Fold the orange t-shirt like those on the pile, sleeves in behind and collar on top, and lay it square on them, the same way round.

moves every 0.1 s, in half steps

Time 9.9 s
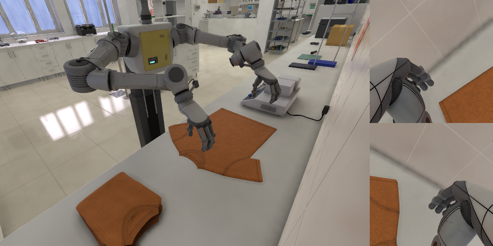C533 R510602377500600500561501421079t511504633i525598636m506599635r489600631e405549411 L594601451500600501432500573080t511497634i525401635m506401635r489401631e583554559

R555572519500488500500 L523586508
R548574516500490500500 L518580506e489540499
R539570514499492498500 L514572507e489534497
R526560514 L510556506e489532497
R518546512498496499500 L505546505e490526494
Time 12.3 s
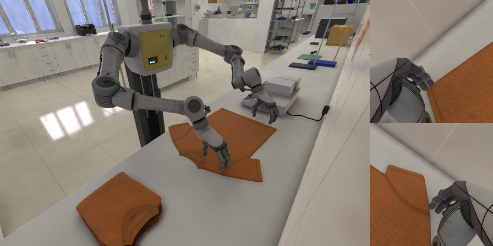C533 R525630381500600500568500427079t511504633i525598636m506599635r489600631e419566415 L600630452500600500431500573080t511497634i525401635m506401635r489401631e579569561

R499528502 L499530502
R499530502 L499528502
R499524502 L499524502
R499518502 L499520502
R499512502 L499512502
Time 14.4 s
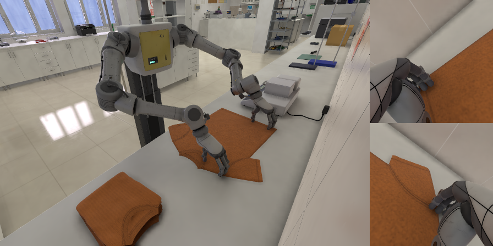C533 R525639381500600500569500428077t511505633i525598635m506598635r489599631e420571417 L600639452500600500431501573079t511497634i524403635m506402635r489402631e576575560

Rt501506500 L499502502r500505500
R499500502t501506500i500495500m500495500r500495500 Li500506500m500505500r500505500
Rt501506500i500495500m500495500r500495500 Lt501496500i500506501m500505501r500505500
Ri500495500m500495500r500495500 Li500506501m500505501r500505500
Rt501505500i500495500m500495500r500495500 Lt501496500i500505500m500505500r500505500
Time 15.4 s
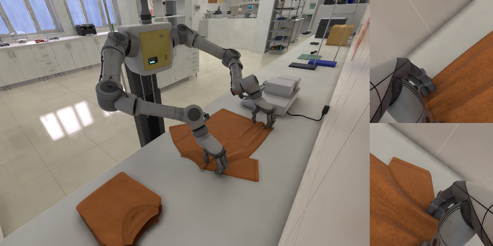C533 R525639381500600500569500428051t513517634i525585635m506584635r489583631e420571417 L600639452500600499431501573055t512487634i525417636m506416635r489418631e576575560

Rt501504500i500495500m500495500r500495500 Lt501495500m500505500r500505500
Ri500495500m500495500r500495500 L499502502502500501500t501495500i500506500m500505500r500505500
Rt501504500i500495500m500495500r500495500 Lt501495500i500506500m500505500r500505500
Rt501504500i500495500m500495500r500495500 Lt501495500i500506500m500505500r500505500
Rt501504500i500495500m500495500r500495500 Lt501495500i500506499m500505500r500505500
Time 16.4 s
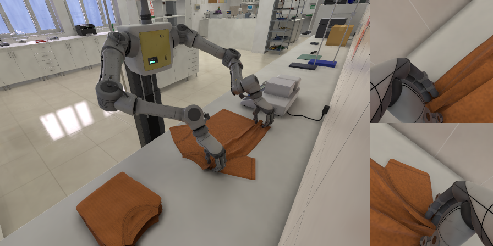C533 R525639381500600500569500428028t515526634i525571635m506569635r489567631e420571417 L600639452500600500432500573027t515474634i525431636m506430635r489434631e576575559

Rt501505500i500495500m500495500r500495500 Lt501495500i500506500m500504500r500505500
Rt501505500i500495500m500495500r500495500 Lt501495500i500505500m500504500r500505500
Rt501505500i500495500m500495500r500495500 Lt501495500i500506499m500504500r500505500
Rt501505500i500494500m500495500r500495500 Lt501495500i500506500m500504500r500505500
Rt501505500i500494500m500495500r500495500 Lt501495500i500505500m500504500r500505500
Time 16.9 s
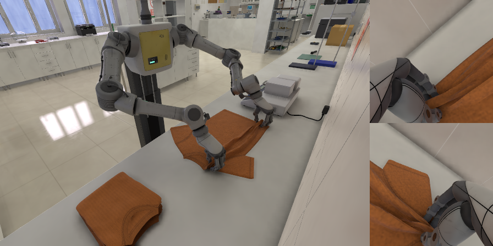C533 R525639381500600500569500428016t515531634i525565636m506562636r489560631e421571417 L600639452500600500432500573014t516468634i525438635m506436635r489440631e576575559

Rt501505500i500494500m500494500r500495500 Lt501495500i500505500m500504500r500505500
Rt501506500i500494500m500494500r500495500 Lt501495500i500506499m500504500r500505500
Rt501506500i500494500m500494500r500494500 Lt501495500i500506499m500504500r500505500
Rt501506500i500493499m500493499 Lt501495500i500505499m500504500
Rt501507500i500493499 Lt501494500i500504500m500504501
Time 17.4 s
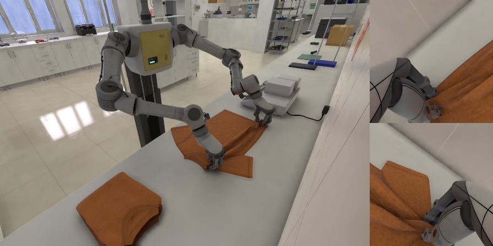C533 R525639381500600500569500428004t516536635i526557636m507555637r489552632e421571417 L600639452500600500432500573003t516463635i526445635m506442635r489448632e576575559

Rt501511497i498493498m500495498 Lt501493499i499504499m500505500
Rt504529489i495484494m499490495 Lt501497499m500506500
Rt506544477i493475487m498484491 Lt502488496i498505498m500503498
Rt507549473i493471485m498483490 Lt504470488i496514494m499507495
Rt507548473 Lt506455478i494522489m499511493
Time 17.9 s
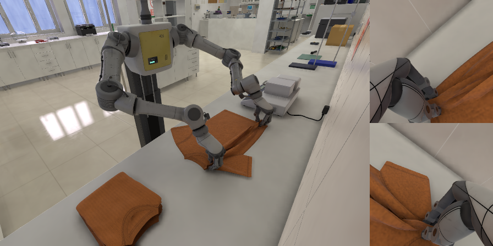C533 R525639381500600500569500428001t516537635i524554636m508555637r489551632e421571417 L600639452500600501432499573000t516462635i525446636m506445635r489448632e576574559

Rt507548473 Lt507452473i493526486m499513492
Rt507549473m497482490 Lt507453474i493526486m499513493
Rt507549473 Lt507454474
Rt507549473 L501502502t507454474
Rt507549473 Lt507454474i492527486m496514493
Rt507549473 Lt507454474
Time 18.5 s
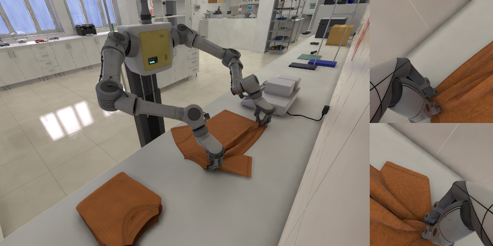C533 R525639381500600500569500428001t516537635i525554636m508555637r489551632e421571417 L600639452500600500432499573000t517459635i526445636m509445635r489448632e576575559

Rt507549473 Lt507453473
Rt507549473 Lt507453473
Rt507549473 Lt507453473m496515492
Rt507549473 Lt507453473
Rt507549473 Lt507453473
Rt507549473 Lt507453473i491527485
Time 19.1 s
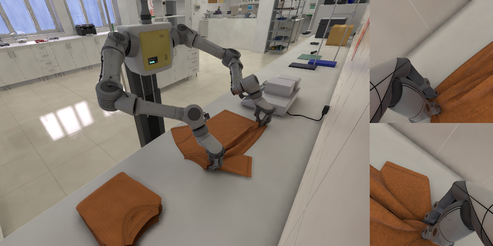C533 R525639381500600500569500428001t516537635i525554636m508555637r489551632e421571417 L600639452500600500432500573000t517459635i526446636m505445635r489448632e576575559

Rt507549473 Lt507453473
Rt507549473 Lt507453473
Rt507549473 Lt507453473
Rt507549473 Lt507453473
Rt507549473 Lt507453473
Rt507549473 Lt507453473
Rt507549473 Lt507453473
Rt507549473 Lt507453473
Rt507549473 Lt507453473
Rt507549473 Lt507453473
Rt507549473 Lt507453473
Rt507549473 Lt507453473
Rt507549473 Lt507453473
Rt507549473 Lt507453473
Rt507549473 Lt507453473
Rt507549473 Lt507453473
Rt507549473 Lt507453473
Rt507549473 Lt507453473
Rt507549473 Lt507453473
Rt507549473 Lt507453473
Rt507549473 Lt507453473
Rt507549473 Lt507453473
Rt507549473 Lt507453473
R499500502t507549473e506494498 L501498502t507453473
R499494502t507549473 L501492502t507453473
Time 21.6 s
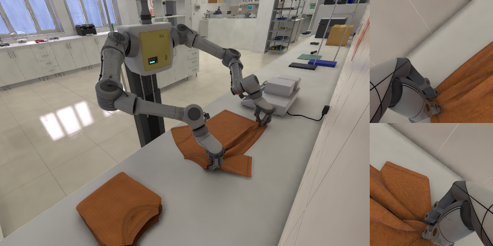C533 R525638381500600500569500427001t516537635i525554636m508555637r489551632e421571417 L600639452500600501431499573000t517459635i526446636m505445636r489448632e576574559

R500484500t507549473 L501482504t507453473
R499470502499500498500t507549473 L499470504498500499500t507453473
R499456502t507549473 L497458505t507453473e508478500
R497448503498500499500t507549473 L497450503498500499500t507453473e510472499
R498442501497500497500t507549473 L501442502497500497500t507453473
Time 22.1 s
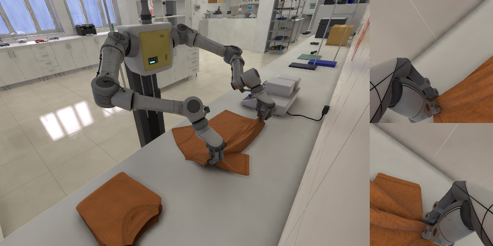C533 R525629381501600499569498427001t516538635i525554636m508556638r489551632e419566415 L600629452501600499431502573000t517459635i527446636m505445636r489448632e579570561

R500440500497500497500t507549473 L500438500497500497500t507453473
R501434498495500495500t507549473 L501436502495500495500t507453473
R499434498495500495500t507549473 L502434501495500495500t507453473
R500434500494500493500t507549473 L502434499495500495500t507453473
R501436498492500494500t507549473e494470493 L501436498492500494500t507453473
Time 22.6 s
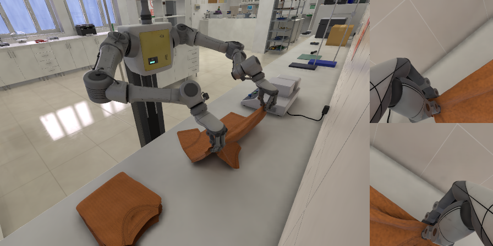C533 R525614380506600494568492428001t516538635i525554636m508556638r489551632e415560413 L601614452505600495432508573000t517459635i527445636m505445636r489448632e582563564

R501442498492500494500t507549473 L501442498492500494500t507453473
R501446498494498493500t507549473 L503448497494500493500t507453473e505476495
R502458499495498495500t507549473 L504456499494500493500t507453473
R502466499495500495500t507549473 L502466499495500495500t507454473
R500476500t507549473 L500478500497500497500t507454473
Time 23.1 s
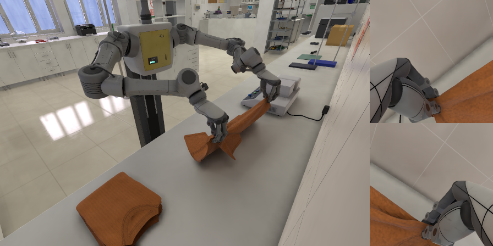C533 R526601379511599488568484428001t516538635i525554636m508556638r489551632e413554412 L602601450511599488432516572000t517459635i527445636m505445636r489448632e583558565

R500484500t507549473 L500486500t507454473
R500492500499500498500t507549473 Lt507454473
Rt507549473 L499496502t507454473
Rt507549473 Lt507454473
Rt507549473 Lt507454473
Rt507549473 Lt507454473
Rt507549473 Lt507454473
Rt507549473 Lt507454473
Rt507549473 Lt507454473
Rt507549473 Lt507454473
Rt507549473 Lt507454473
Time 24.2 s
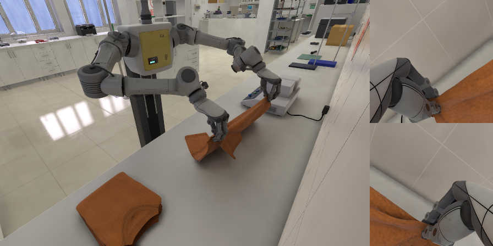C533 R526599378512599488568483428001t516538635i525554636m508556638r489551632e413554411 L602599450512599488432517572000t517459635i527445636m505445636r489448632e583558565

Rt507549473 Lt507454473
Rt507549473 Lt507454473
Rt507549473 Lt507454473
R499494502t507549473 L501494502498500499500t507454473
R499490502498500499500t507549473 L501490502t507454473
R500480500t507549473 L500480500t507454473
R501472498498498499500t507549473 L499472498498500499500t507454473
R503462495497498497500t507549473 L501462498497500497500t507454473
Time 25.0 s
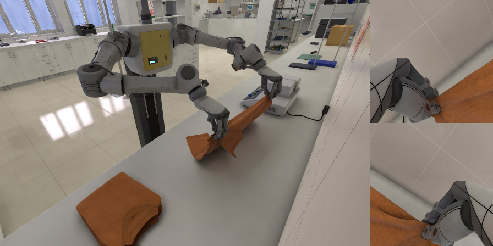C533 R527596378513598486568481429001t516538635i525554636m508556638r489551632e413552411 L602596450512598487432518571000t517459635i527445636m505445636r489448632e584557565

R505454495495500495500t507549473 L503454497495498495500t507454473
R508444490495500495500t507549473 L506444492495498495500t507454473
R509436487495498495500t507549473 L508438490494500493500t507454473e502470483
R510432485494498493500t507549473 L510432489494500493500t507454473
R512430482492500492500t507549473 L511430489492498494500t507454473
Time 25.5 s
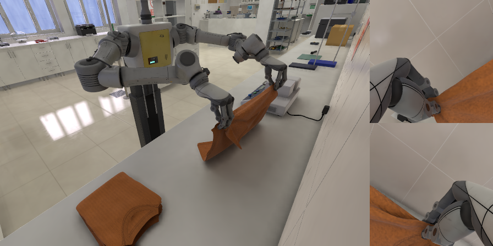C533 R530581374518597482568475431001t516538635i525554636m508556638r489551632e414547411 L605581447518597482433525570000t517459635i527445636m505445636r489448632e584550563

R514430482492500492500t507549473e520474499 L512430484492498494500t507454473
R516430481492498494500t507549473e520468499 L512432482494498491500t507454473
R517432479492498494500t507549473 L514432482494498491500t507454473
R519434476494498491500t507549473 L516434481492500494500t507454473e496472476
R520434476494498491500t507549473 L518434481492500494500t507454473
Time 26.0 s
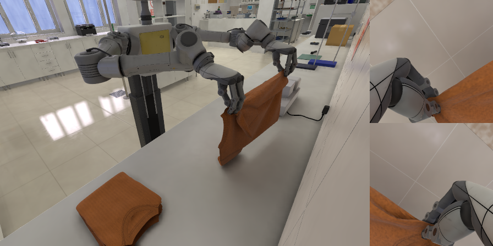C533 R535563367524594476566466433001t516538635i525554636m508556638r489551632e418539410 L609563441524594476434534567000t517458635i527445636m505445636r489448632e584543559

R520440476492500494500t507548473 L518440481492498492500t507454473
R519448478492500494500t507548473 L518448481494498493500t507454473
R518454481494498493500t507548473 L516456481495500495500t507454473
R514464482t507548473 L512466484495500495500t507454473
R511472487497500497500t507548473 L510472491t507454473
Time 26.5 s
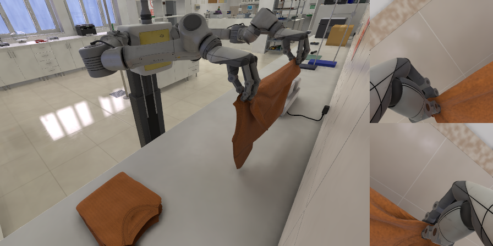C533 R540551361529592472565460436001t516538635i525554636m508556638r489551632e423534411 L614551435528592472435540565000t517458635i527445636m505445636r489448632e582538553

R507478494495500497500t507548473 L505480497497500497500t507454473
R503486497t507548473 L501486498t507454473
Rt507548473 Lt507454473
Rt507548473 Lt507454473
R499498502t507548473 Lt507454473
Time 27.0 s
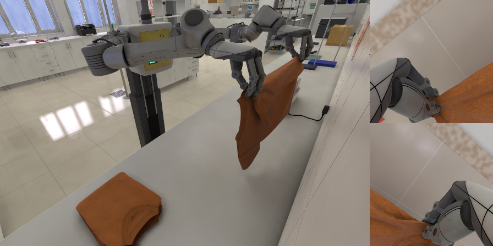C533 R542548359530591470565458437001t516538635i525554636m508556638r489551632e425534411 L615548434530591470436542564000t517458635i527445636m505445636r489448632e582537552

Rt507548473 Lt507454473
Rt507548473 Lt507454473
Rt507548473 Lt507454473
Rt507548473 Lt507454473
Rt507548473 L499498504t507454473
